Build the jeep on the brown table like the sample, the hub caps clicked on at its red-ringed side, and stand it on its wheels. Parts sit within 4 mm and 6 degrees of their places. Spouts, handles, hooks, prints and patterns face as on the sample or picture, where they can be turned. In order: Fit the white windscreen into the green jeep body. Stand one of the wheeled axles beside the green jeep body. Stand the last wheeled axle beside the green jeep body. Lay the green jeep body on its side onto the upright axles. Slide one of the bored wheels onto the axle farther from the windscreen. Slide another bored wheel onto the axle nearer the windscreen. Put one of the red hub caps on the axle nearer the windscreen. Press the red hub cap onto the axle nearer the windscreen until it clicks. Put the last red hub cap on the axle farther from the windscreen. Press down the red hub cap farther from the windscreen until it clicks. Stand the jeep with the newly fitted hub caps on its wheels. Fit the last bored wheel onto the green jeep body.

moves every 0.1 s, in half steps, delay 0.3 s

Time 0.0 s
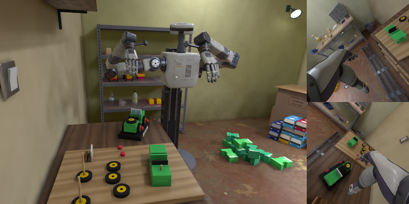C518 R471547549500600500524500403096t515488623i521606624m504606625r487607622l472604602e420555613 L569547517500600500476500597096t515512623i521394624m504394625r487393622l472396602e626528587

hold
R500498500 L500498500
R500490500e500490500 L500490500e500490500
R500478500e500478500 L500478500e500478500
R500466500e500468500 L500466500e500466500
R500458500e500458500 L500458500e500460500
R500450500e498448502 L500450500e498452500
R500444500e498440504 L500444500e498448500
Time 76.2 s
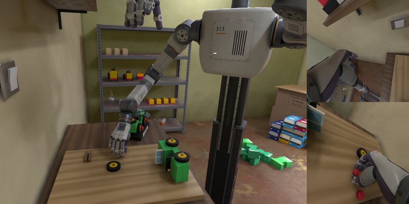C518 R467628457499600495477495403026t515526624i521566625m504567625r487566622l473570609e500550554 L494491374500600500554500584096t515512623i521394624m504394625r487393622l472396602e585472380

R500498500t499500500i500495500m500498500r500494500l500495500
R504492500t500502499i500499499r500497500l500494500
R512480499t500508498i500498499m500499499
R530466495500494500500t501514497i500496499m500498499
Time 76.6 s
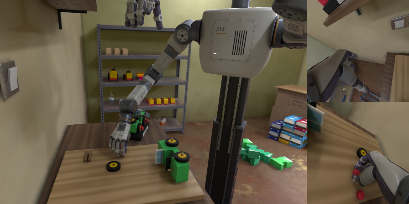C518 R467628457499600495477495403018t515528625i521560626m504561626r487557622l472563609e500550554 L495491374500600500554500584096t515512623i521394624m504394625r487393622l472396602e585472380

R549452489500488500500t501510498i500496499
R569442486500478500500i499494498m500495498l500499500
R583436484500472500500e493480517
R591434484500466500500t501509498e489480511
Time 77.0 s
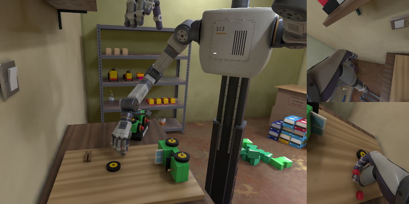C518 R471623457499600495479495402016t515531624i521560626m504562626r487555622l472558609e501549557 L494491374500600500554500584096t515512623i521394624m504394625r487393622l472396602e585472380

R595434481500466498500t501511497i500493498
R597438481500466498500t501512497m500495498
R597440483500466498500
R601444483500466500500
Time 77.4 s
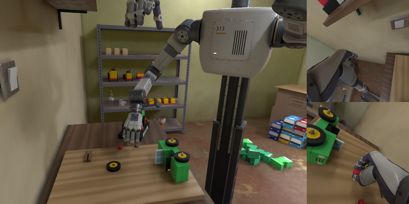C518 R488610453499600495499495400015t516530624i521560625m504561625r487555622l472557609e499546559 L495491374500600500554500584096t515512623i521394624m504394625r487393622l472396602e585472380

R599450483500466500500
R593464484500466498500
R579478487500468498500
R556496493500474498500
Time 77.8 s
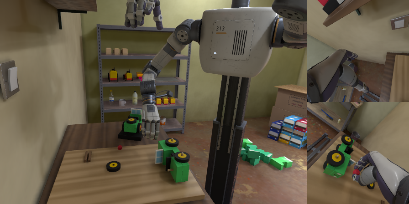C518 R505600450500600495519495402015t516530624i521559626m504561625r487555622l472557609e497545558 L495491374500600500554500584096t515512623i521394624m504394625r487393622l472396602e585472380

R534506497500482498500
R514508499500490500500
hold
hold
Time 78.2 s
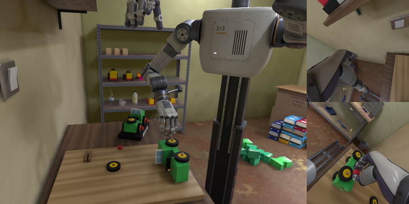C518 R521595448502600495541495409015t516531624i521559626m504561625r487555622l472557609e494548552 L495491374500600500554500584096t515512623i521394624m504394625r487393622l472396602e585472380

R500500500500500498500
hold
hold
hold
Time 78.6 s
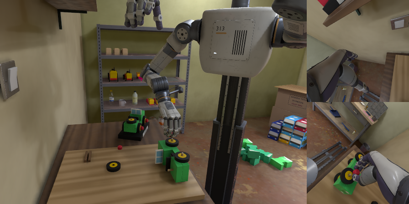C518 R523596448502600495543495410015t516531624i521559626m504561625r487555622l472557609e494548551 L495491374500600500554500584096t515512623i521394624m504394625r487393622l472396602e585472380

R503502506498500498500
R503504512496500496500
R505506516494500497500
R503506514494500497500e508490521
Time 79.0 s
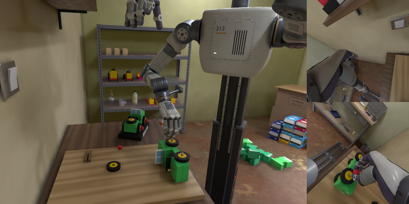C518 R523596448503600495543494410015t516531624i521559626m504561625r487555622l472557609e494548551 L495491374500600500554500584096t515512623i521394624m504394625r487393622l472396602e585472380

R503508510
R500512504
R502516500
R500518500
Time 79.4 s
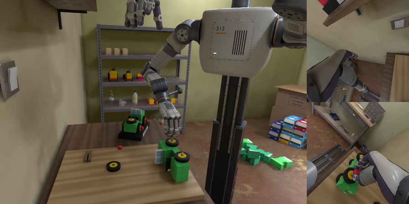C518 R523597450505599491543489410015t516531624i521559626m504561625r487555622l472557609e495546556 L495491374500600500554500584096t515512623i521394624m504394625r487393622l472396602e585472380

R500516500t500511497
R500512500
R500508500
hold
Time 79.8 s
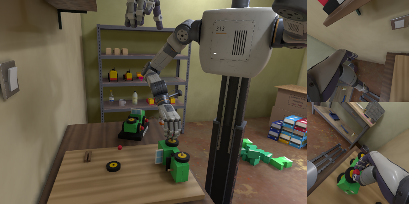C518 R524600450505599491543489410015t516531624i521559625m504561625r487555622l472557609e496546556 L495491374500600500554500584096t515512623i521394624m504394625r487393622l472396602e585472380

hold
hold
Rt500506499i499496499m501497499
R500498500t501500500i500500501m500499500
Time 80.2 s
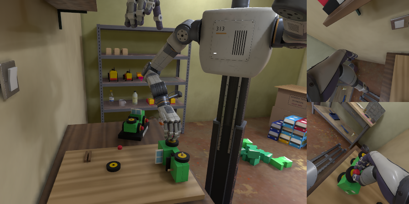C518 R524601450505599491543489410015t515531624i521559625m504561625r487555622l472557609e496547556 L495491374500600500554500584096t515512623i521394624m504394625r487393622l472396602e585472380

R500500500t500498500i500502500m500502500r500502500l500502500
R500498500t500496500i500504500m500504500r500505500l500505500
R500488500t500490499i500513499m500510499r500516500l500513500
R500476500t500491500m500510500r500513500
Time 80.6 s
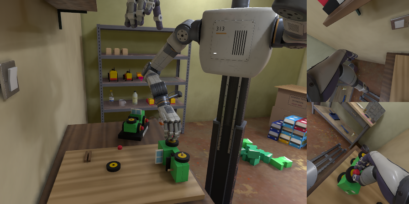C518 R524601450505599491543490410017t515529624i521560626m504562626r487555622l472557609e496547556 L495491374500600500554500584096t515512623i521394624m504394625r487393622l472396602e585472380

R501470492t500495500m500507500r500510499l499513500
R505472484i500502500r500506500l500508500
R508482473r500504500
R509492467
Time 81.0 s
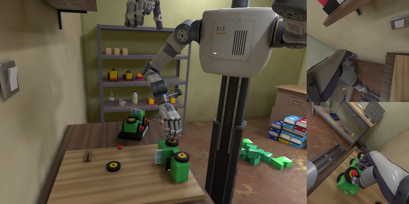C518 R524597450505599491543490410038t515520624i521573625m504573625r487570622l472571609e495546555 L495491374500600500554500584096t515512623i521394624m504394625r487393622l472396602e585472380

R507500471
R507506483
R501510494
R500514500
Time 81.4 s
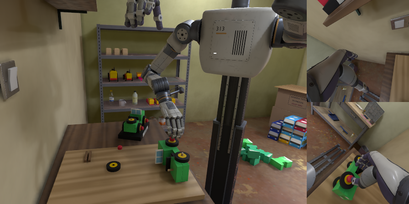C518 R525595444505599491543490410038t515520624i521573625m504573625r487574622l472576609e496551550 L495491374500600500554500584096t515512623i521394624m504394625r487393622l472396602e585472380

R500516502
R500518502
R500522502
R500528500
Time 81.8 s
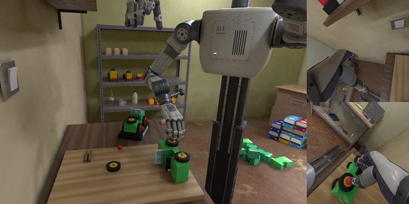C518 R525597444505599491543490410038t515520624i521573625m504573625r487574622l472576609e497552549 L495491374500600500554500584096t515512623i521394624m504394625r487393622l472396602e585472380

hold
hold
hold
R500518500t500499502
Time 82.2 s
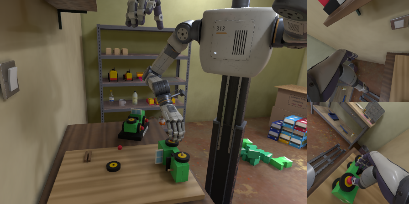C518 R526598444504600491543490410037t515521623i521573625m504573625r487574622l472576609e497552549 L495490375500600500554500584096t515512623i521394624m504394625r487393622l472396602e585472380

R500510500
R500498500
R498490500t500498501
R492484503498504498500
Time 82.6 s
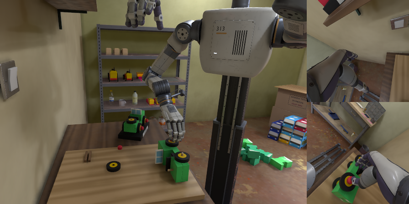C518 R526597444504600492543491410036t515522624i521573625m504573625r487574622l472576609e497552549 L495491374500600500554500584096t515512623i521394624m504394625r487393622l472396602e585472380

R483484508498510500500
R464492519500516500500t500500499
R442502527502522500500e500470540
R423514535502524500500e498460546
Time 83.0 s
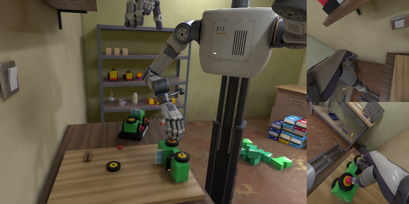C518 R525595444505600491542490410038t515520625i521573625m504573625r487574622l472576609e496552549 L494491374500600500554500584096t515512623i521394624m504394625r487393622l472396602e585472380

R411528540502526500500
R403538543502526502500
R405542543502526502500
R405546543502524502500
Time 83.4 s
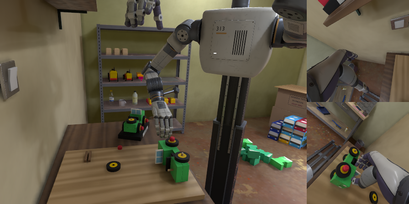C518 R510598451504600492526491404038t515520624i521573625m504573625r487574622l472576609e496543559 L495491374500600500554500584096t515512623i521394624m504394625r487393622l472396602e585472380

R407548543502524502500
R407550541502526502500
R407550541502526502500e501490510
R407548543502526500500e501494506
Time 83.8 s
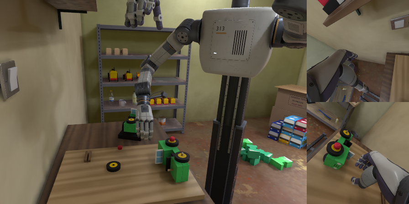C518 R491606459502600493509493401038t515520624i521573625m504573625r487574622l472576609e494536564 L495491374500600500554500584096t515512623i521394624m504394625r487393622l472396602e585472380

R409546542502526502500e498496502
R421538537502524502500e500500500
R432530530502524502500
R452522520500520502500
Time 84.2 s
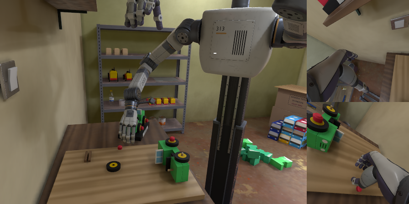C518 R475615467501600494493494400038t515520624i521573625m504573625r487574622l472576609e493534566 L495491374500600500554500584096t515512623i521394624m504394625r487393622l472396602e585472380

R471516513500514502500
R488508505502508500500
R496502502
R500500500500500500500
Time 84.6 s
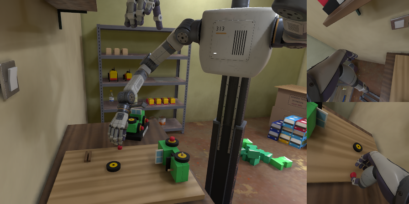C518 R462621472499600494478494403038t515520624i521573625m504573625r487574622l472576609e494535565 L495491374500600500554500584096t515512623i521394624m504394625r487393622l472396602e585472380

hold
hold
R500500500
R500502500
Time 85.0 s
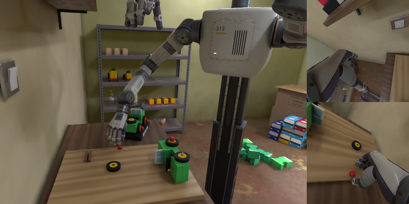C518 R462621473499600495476495403038t515520624i521573625m504573625r487574622l472576609e495536565 L495491374500600500554500584096t515512623i521394624m504394625r487393622l472396602e585472380

R500508500
R500518498
R500528498
R500530498t500505500i500495500m500495500r500495500l500496500
R500524498
R500514498i500495500m500494500r500495500l500496500
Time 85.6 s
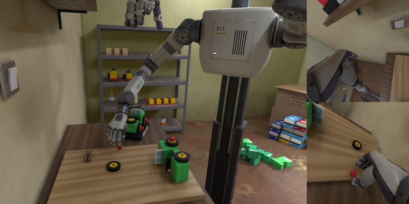C518 R462624473499600495476495403038t515520624i521573625m504573625r487574622l472576609e495537564 L495491374500600500554500584096t515512623i521394624m504394625r487393622l472396602e585472380

R500506500t500504500i500495500m500494500r500495500l500495500
Rt500504500i500495500m500494500r500495500l500495500
Rt500504500i500494500m500494500r500495500l501494500
Rt500504500i500494500m500494500r500494500l501494500
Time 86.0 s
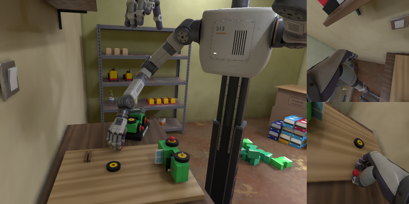C518 R462628472499600495476495403027t515525624i521567626m504567626r487568622l472571609e495539563 L495491374500600500554500584096t515512623i521394624m504394625r487393622l472396602e585472380

Rt500504500i500494500m500494500r500495500l500494500
R502496498t500499500i500494500m500500499r500494500l500494500
R504486498t500504499i499498499m500498499r500494500l500493500
R517472486t501510497i499497498m501497498r500495500
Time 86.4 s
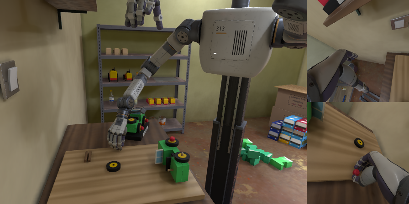C518 R462628472499600495476495403018t515528625i521561626m504561626r487562622l473565610e495539563 L495491374500600500554500584096t515512623i521394624m504394625r487393622l472396602e585472380

R534460473500498500500t501512497i499497498
R554452455500496500500t500509498
R571448443500492500500i500496499m500495498
R582448434500490500500
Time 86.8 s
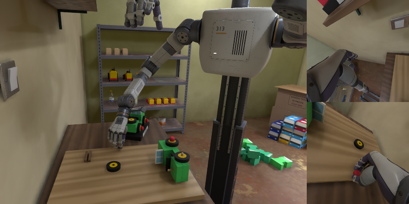C518 R464624471499600495477495403015t516529624i521558625m504561626r487555622l472556610e497540564 L494491374500600500554500584096t515512623i521394624m504394625r487393622l472396602e585472380

R584450430500490500500e538550472
R586454428500492500500e539554464
R588456430500492500500e534552457
R588458430500490500500e528550451
